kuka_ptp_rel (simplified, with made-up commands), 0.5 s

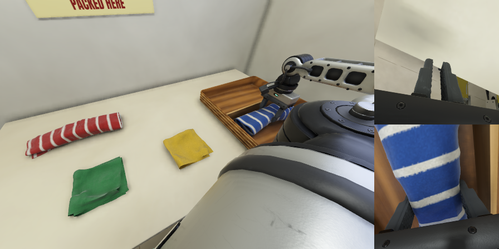R joints 84 124 -94 104 -89 81 -93, 162 -599 39, 0 0 -100, 96 -29 0, 60. L joints 114 79 -103 126 100 -96 46, 329 314 133, 0 0 -100, -3 -100 0, 14. Torso joints 327. Base. Head -43 46. Camera 99 -55 402, 51 -48 -72, -68 -73 0

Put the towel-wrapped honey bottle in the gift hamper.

R: PTP_REL {A1 -0.13, A2 -1.70, A3 -0.57, A4 -1.39, A5 -0.01, A6 -0.71, A7 0.29}
R: GRIP(50.5)
